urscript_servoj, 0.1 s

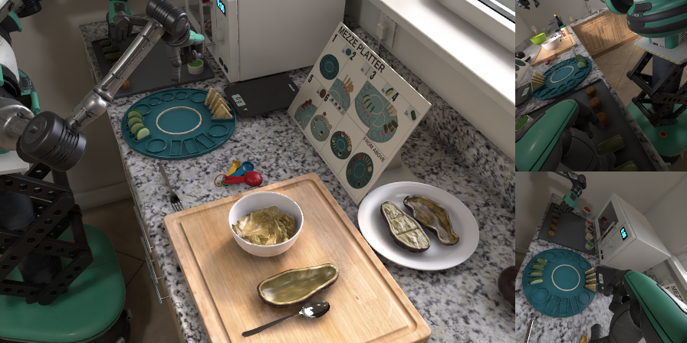R joints 130 68 -86 83 123 -95 -34, 472 -330 290, 0 0 -100, 50 87 0, 29, tips 16 16 107, 16 78 108, 6 43 75, -10 41 66, -21 39 59. L joints 65 69 -45 97 121 -101 -55, 402 286 63, -29 0 -96, 4 100 -1, 26, tips 15 -18 124, 15 -74 126, 7 -44 74, -10 -40 66, -21 -39 60. Torso joints 221. Base. Camera 211 -1401 973, 29 68 -67, 92 -39 0
servoj([2.2733, 1.1875, -1.4979, 1.4407, 2.1392, -1.6617, -0.5932]) # right
rq_move(177) # right
set_thumb([0.016, 0.016, 0.107]) # right
set_index([0.016, 0.078, 0.108]) # right
set_middle([0.006, 0.043, 0.075]) # right
set_ring([-0.010, 0.041, 0.066]) # right
set_little([-0.021, 0.039, 0.059]) # right
servoj([1.1330, 1.1998, -0.7871, 1.6974, 2.1162, -1.7562, -0.9569]) # left
rq_move(187) # left
set_thumb([0.015, -0.018, 0.124]) # left
set_index([0.015, -0.074, 0.126]) # left
set_middle([0.007, -0.044, 0.074]) # left
set_ring([-0.010, -0.040, 0.066]) # left
set_little([-0.021, -0.039, 0.060]) # left
set_torso([0.221])
set_base([0.000, 0.000, 0.0000])

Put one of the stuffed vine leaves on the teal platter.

rq_move(178) # right
set_thumb([0.015, 0.017, 0.107]) # right
set_middle([0.006, 0.043, 0.074]) # right
set_ring([-0.010, 0.041, 0.065]) # right
servoj([1.1328, 1.1995, -0.7871, 1.6964, 2.1162, -1.7561, -0.9575]) # left
rq_move(189) # left
set_thumb([0.015, -0.020, 0.124]) # left
set_index([0.015, -0.070, 0.125]) # left
set_middle([0.007, -0.044, 0.075]) # left
